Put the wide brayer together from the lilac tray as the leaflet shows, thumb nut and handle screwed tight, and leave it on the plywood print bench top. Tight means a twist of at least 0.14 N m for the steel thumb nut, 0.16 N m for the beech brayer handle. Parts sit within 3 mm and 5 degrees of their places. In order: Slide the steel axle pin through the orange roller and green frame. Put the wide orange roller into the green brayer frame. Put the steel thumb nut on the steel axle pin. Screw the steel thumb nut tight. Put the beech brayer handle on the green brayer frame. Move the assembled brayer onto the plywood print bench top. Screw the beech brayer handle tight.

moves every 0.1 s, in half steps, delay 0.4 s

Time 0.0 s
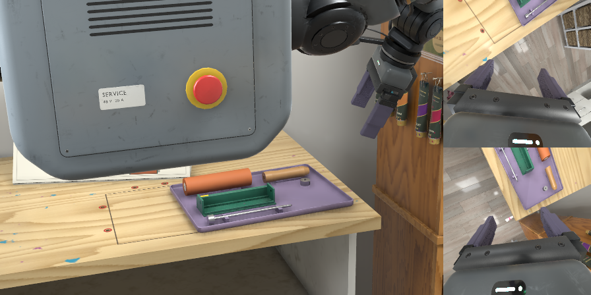C519 R562595560463589527501472596094e610497479 L455582535525597509587482455094e365510520

hold
B505500494
B518499479
B533497462
B544495449
B548494445
B544495449
B532497462
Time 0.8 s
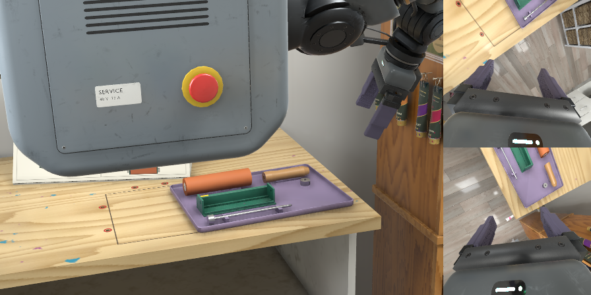C519 R566595562465589529506472596094e610497478 L458582543525597507585482450094e368510534

B516498481
hold
hold
hold
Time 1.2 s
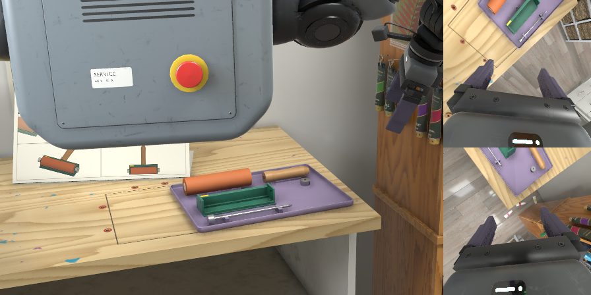C519 R579595567470589534521471594094e609497476 L469582564526597503576482438094e378510568

hold
hold
hold
R500498500 L500498500
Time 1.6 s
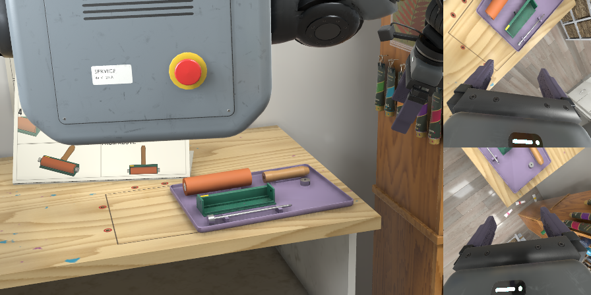C519 R580595566470589534521472594094e609497476 L470582564526597503576482437094e379510569

R500488500e500490500 L500488500e500488500
R500474500e500474500 L500474500e500474500
R500460500e500460500 L500460500e500462500
R500450500e499454498 L500450500e499454498
R500448500e498454497 L500448500e499452498
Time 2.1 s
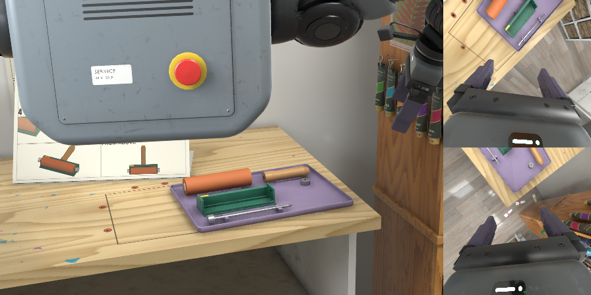C519 R580594566470589534521472594094e609496476 L470581564526597503576482437094e379509569

R500454500e499456498 L500454500e500456500
R500458500e500458500 L500458500e500456500
R500460500e501458502 L500460500e500458500
R500460500e501458502 L500458500e500458500
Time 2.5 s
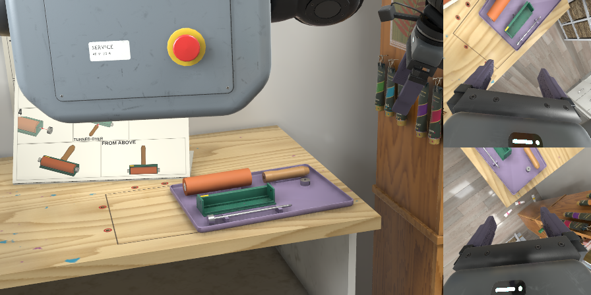C519 R580583566470589534521472593094e609486475 L470571564526597503576482437094e379499569

R500460500e501458502 L500460500e500460500
R500470500e503462505 L500470500e501464502
R500486500e503478505 L500486500
hold
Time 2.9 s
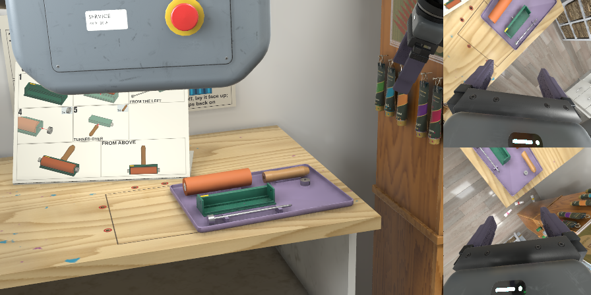C519 R580574566470589534521472594094e609477475 L470561564526597503576482437094e379490569

hold
L500498500
hold
R500498500500500500460 L500500500500500500460
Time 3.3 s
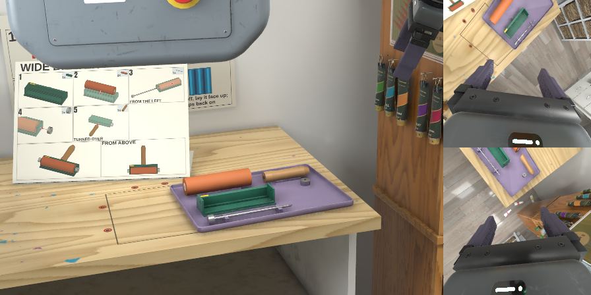C519 R580570566470589534521472594094e609472476 L470558564526597503576482437094e379485569

R494504506497508502460 L506508501502502499460e507496500
R487510513493518507460 L514520503502506499460e513488501
R473522525487536513465 L528540506505510497500e525500510
R461536535480554520500 L542560508508514494460
R450546548473570525500 L553576511511518495460
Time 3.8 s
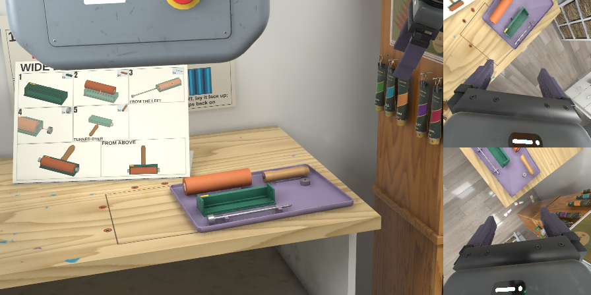C519 R579570566470589534524473593088e610472477 L470558564526596503575482437094e379485569

R444552554471580529500 L558584512511522495461e550572529
R440552554469584530500 L559588514511522495500e547574524
R438552555467586529500 L558590512513522494500
R439554557468586528500 L559590514513522494500
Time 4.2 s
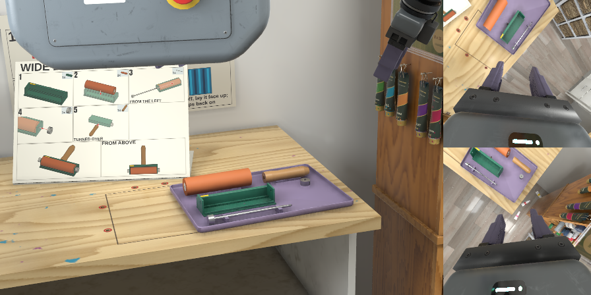C519 R571578574470590532560492579054e616483488 L479571566529596506568484428041e387489573

R439554557468586528500 L561588512513522494500
R440554554468588528500 L561588512516522495500
R438552555469588525500 L559588514516520495500
R438554555469586525500e459586575 L557586510514520496500
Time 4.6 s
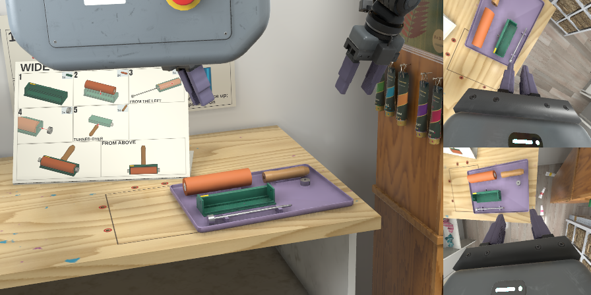C519 R558590586470591530594523525053e619507506 L492590569534594508554488417017e399505577

R439554557469586525500e452574572 L553578511511520495500
R446550552471582524500e450568562 L543560510509514496500
R447544547473574520500 L526540507508508497500
R460534534479556516500 L514520503503506498500
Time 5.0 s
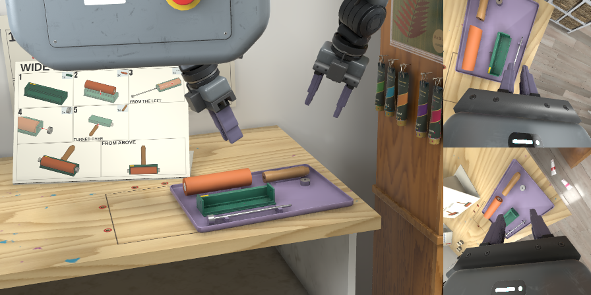C519 R544602599470591527581540457053e612529523 L505610572538591512540496408017e410518578

R475522524488538510500 L506506501502502499500
R491512511493520504500
hold
R498500501
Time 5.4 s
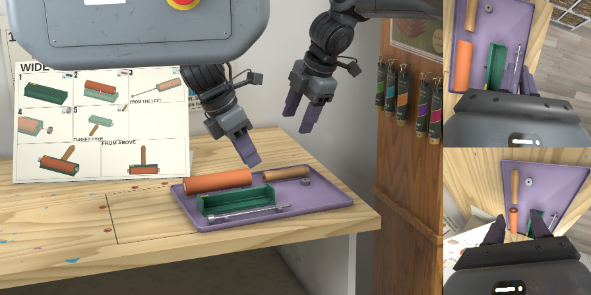C519 R533612609469592525539536415053e601542535 L511619573541590514532500405017e416524576

R500500500500500500500
L500500500
hold
hold
L503518501
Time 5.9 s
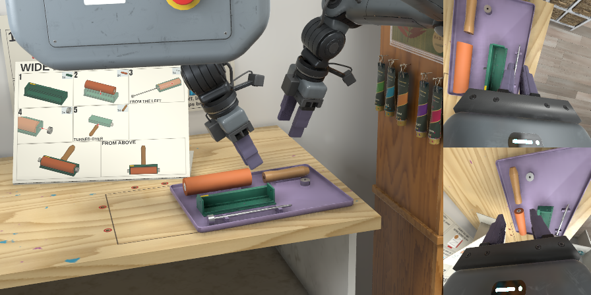C519 R532613610470592525530534411053e600543537 L512619573541590514532500405017e416524576

L506538501500502500500
L511560498
L512576499500502500500
L512566499e524534486
L508546502
L504522502
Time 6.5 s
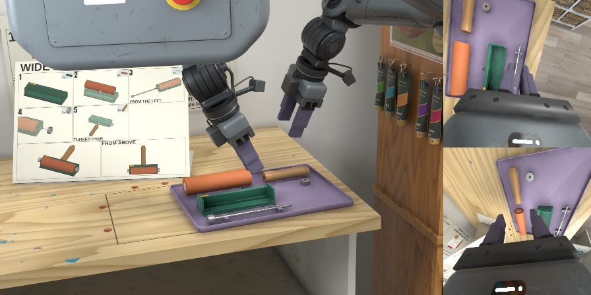C519 R532613610470592525530534411053e600543537 L513625573541590514531500405017e418529575

hold
hold
hold
hold
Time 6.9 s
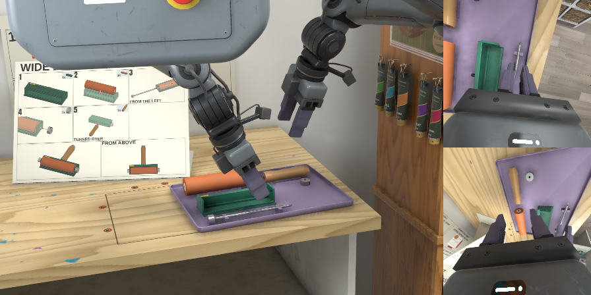C519 R532613610470592525530534411053e600543537 L515638573542590513531500405017e422535572

L500508500
L500518500500502500500
L500524500
L500526500
L500524500
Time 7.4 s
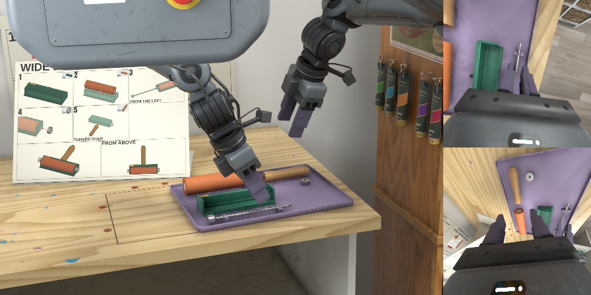C519 R532613610470592525530534411053e600543537 L515638573542590513531500405017e422535572

L500516500
L500506500
L500502500
L500500500500500500483
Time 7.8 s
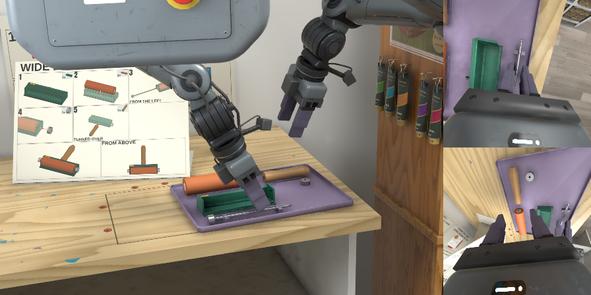C519 R532613610470592525530534411053e600543537 L515644573542590513530500405017e423539571

L500500500
hold
hold
hold
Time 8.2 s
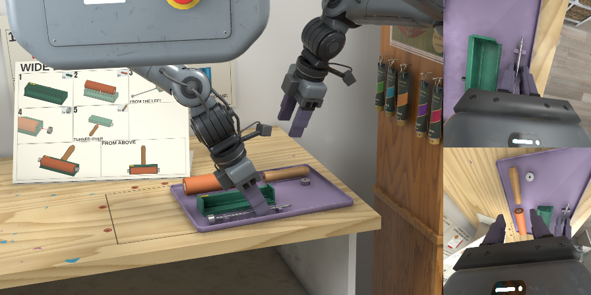C519 R532613610470592525530534411053e600543537 L515645573542590513530500405017e423539571

hold
hold
hold
L497490499
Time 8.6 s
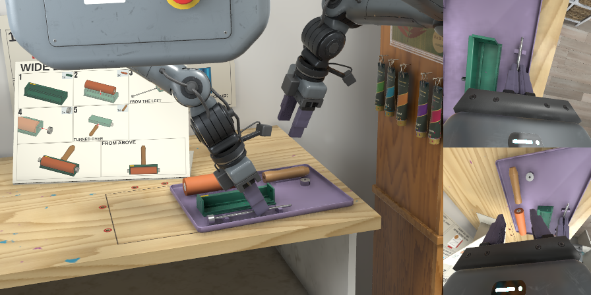C519 R532613610470592525530534411053e600543537 L515645573542590513530500405005e423539571

R497500499 L492478498
R483506499501500497500 L476470497
R467514498501502494500 L457470493
R445522496503504493500 L430482489
R428530492503506491500 L412494486
R420534491504506488500 L401500484
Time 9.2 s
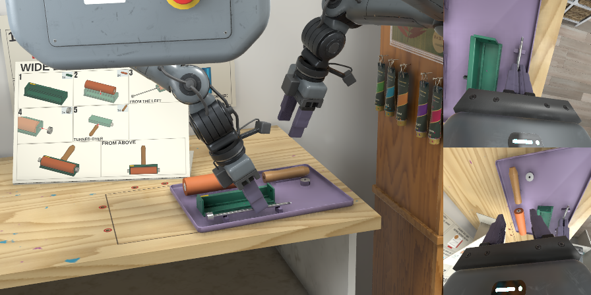C519 R531613610470592525530534411053e599544537 L513642573542590513530500405005e420537572

R419534494506506487500 L399500485500498500500
R422532494504506488500 L402502483e400500482
R422532491504506488500 L404502485e399504474
R435536493503504491500 L414504490e403510466
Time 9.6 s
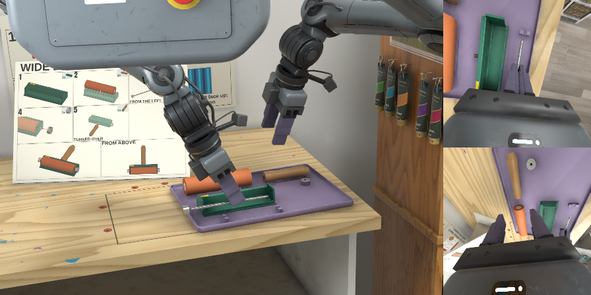C519 R518619609477593528529534411053e589551543 L497638570542590513530500405005e403532574

R453538495503502493500 L429506501e423508467
R479532497501502494500 L452510515e455502479
R493524500 L470512527
R501512502 L483510525
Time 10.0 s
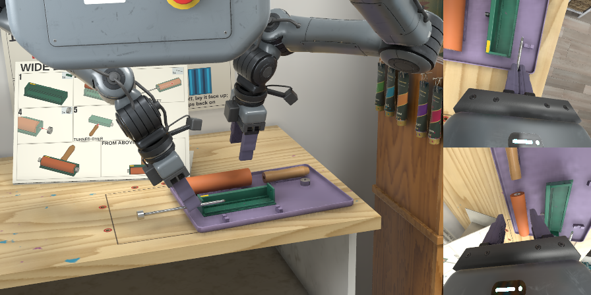C519 R501626607486594532529534411053e575559550 L475639567542590514531500405005e382533568

L491508515
L494504509
R500500500
hold
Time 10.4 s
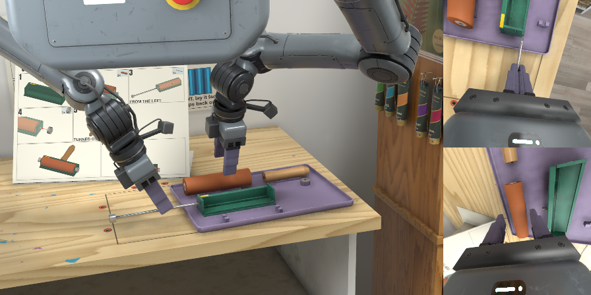C519 R496633607490594532529534410053e571561550 L466641571542590514531500405005e375533565

hold
hold
hold
R499508503
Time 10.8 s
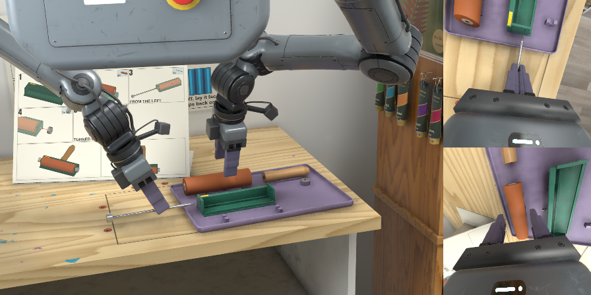C519 R497633607490594532529534410053e571561550 L465642572542590514531500405005e375533565

R499518506
R496528508
R495534511 L500500500
R496534512
R497528509
R497520507
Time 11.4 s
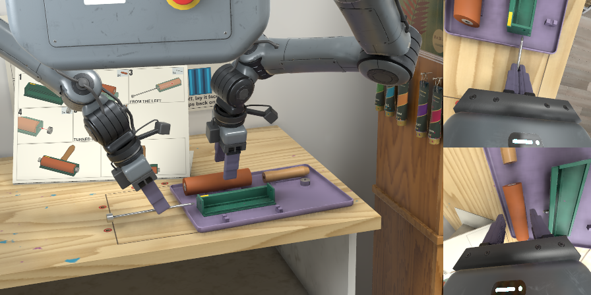C519 R496636608490594532529534410053e570562550 L465642572542590514531500405005e375533565

R498512504
hold
R500502500
R501500502500500500482
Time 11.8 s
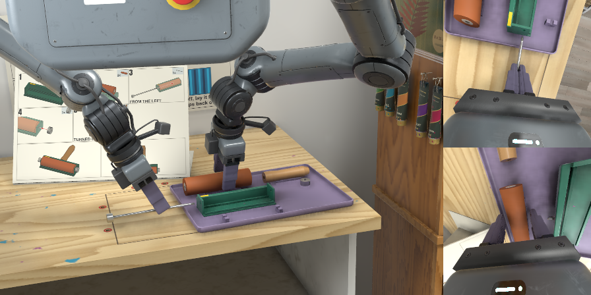C519 R495643610490594532529534410053e568563550 L465642572542590514531500405005e375533565

hold
R500500500
hold
L500500500
hold
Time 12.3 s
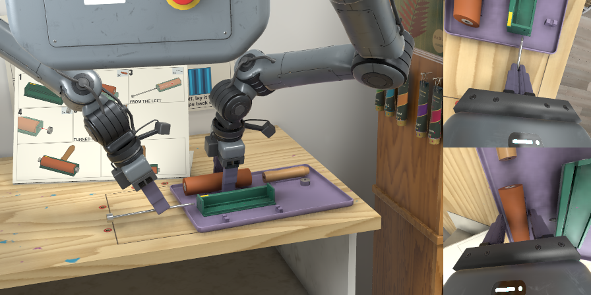C519 R495643611490594532529534411053e568563550 L465642572542590514531500405005e375533565

hold
hold
R500488500
R502476499
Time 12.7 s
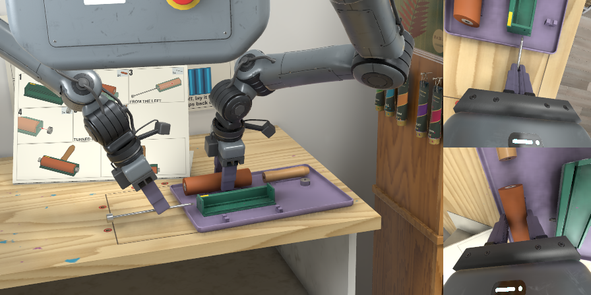C519 R495643611490594532529534411040e568563550 L465642572542590514531500405005e375533565

R504462495501500502500
R506454484503500501500
R515458464506500501500
R521468448507500503500
R526484437
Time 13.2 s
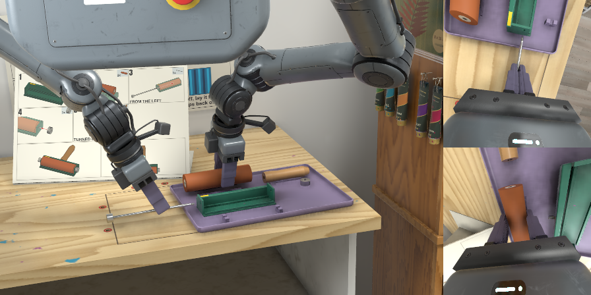C519 R496639610489594533529534411040e569562550 L465642572542590514531500405005e375533565

R526494437503500501500
R524500441
R523506444e540488469
R518506459
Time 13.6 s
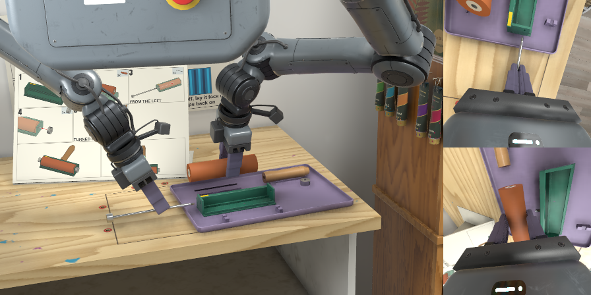C519 R500632599488592536528538412040e578561544 L465642572542590514531500405005e375533565

R513504472
R506500487
hold
R500500500
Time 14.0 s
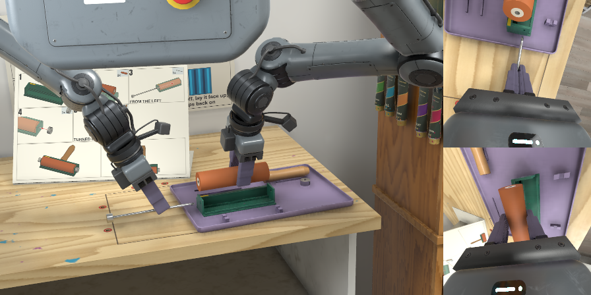C519 R505633588489592537528539412040e586559537 L465642572542590514531500405005e375533565

hold
hold
hold
R498502501
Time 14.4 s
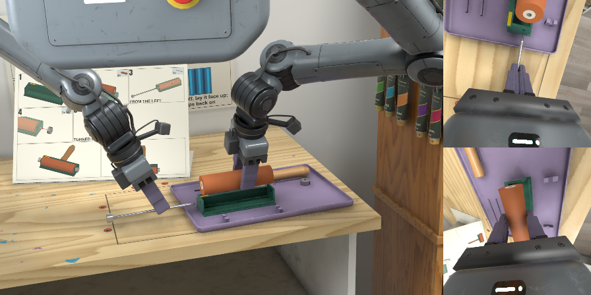C519 R506633586488592537528539412040e588559536 L465642572542590514531500405005e375533565

R498506501
R500510500
R502514499
R501518502501500502500
R501520502
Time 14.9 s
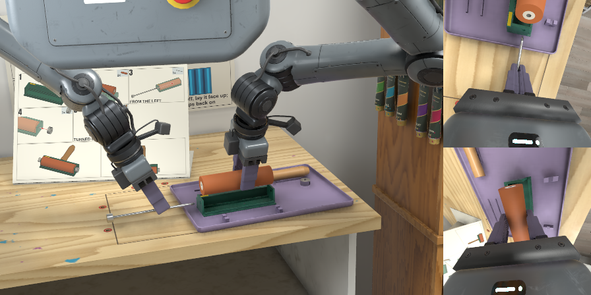C519 R505633586488592537528539412040e587559536 L465642572542590514531500405005e375533565

R500522500
R500522500
R500518500
R500510500
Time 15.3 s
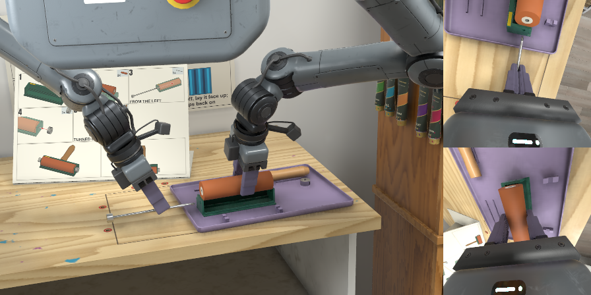C519 R506637586488592537528539412040e588560535 L465642572542590514531500405005e375533565

hold
hold
hold
hold
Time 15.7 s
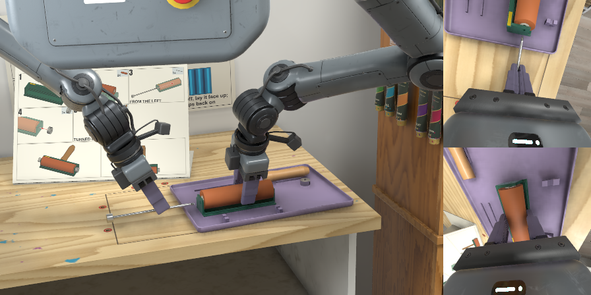C519 R506642586488592537528539412040e587561534 L465642572542590514531500405005e375533565

hold
R500500500 L504500502
R500502500500498500500 L509500503
L516500506
L519500507
L523500509
L527498511
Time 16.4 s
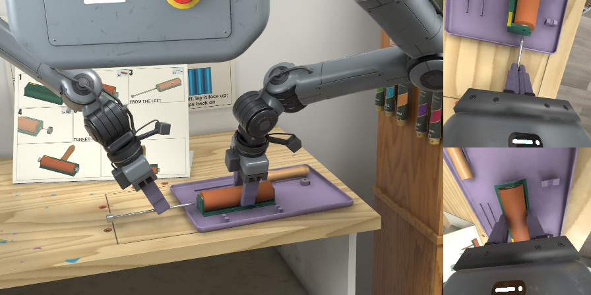C519 R506642586488592537528539412040e587561534 L465642573542590514531500405005e376533566

L537498512
L542500513
L541500511
L532500512
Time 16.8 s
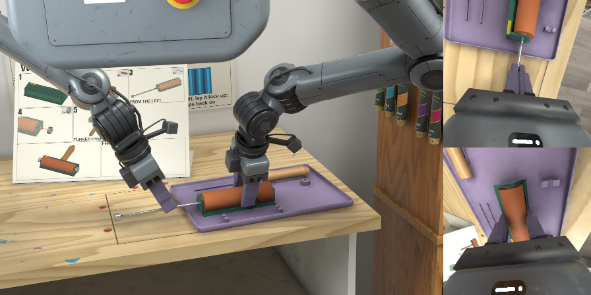C519 R506642586488592537529539413040e587560534 L470642574542590514531500405005e380534567

L516500506
L504498502
R498498501
hold
